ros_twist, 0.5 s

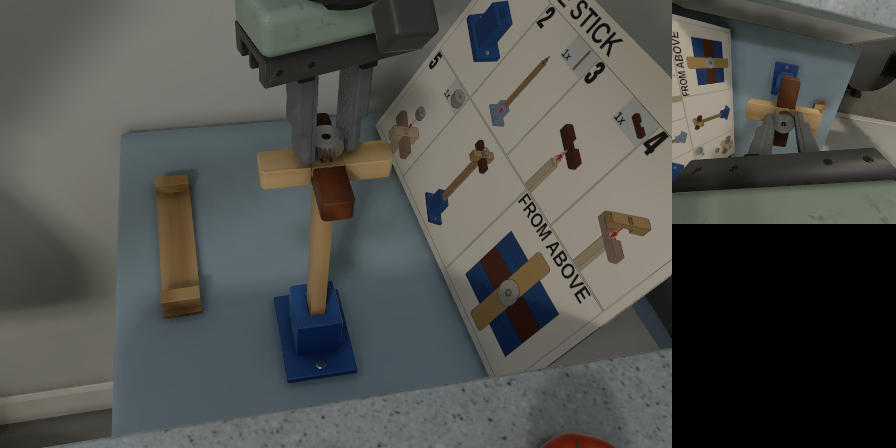R 601 135 268, 0 0 -100, -96 -26 0, 25. Camera 517 -213 574, 18 64 -75, 98 -21 6

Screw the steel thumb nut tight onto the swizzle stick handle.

twist: {linear: {x: -0.001, y: 0.000, z: 0.000}, angular: {x: 0.00, y: 0.00, z: -1.54}}
gripper: {position: 0.000}
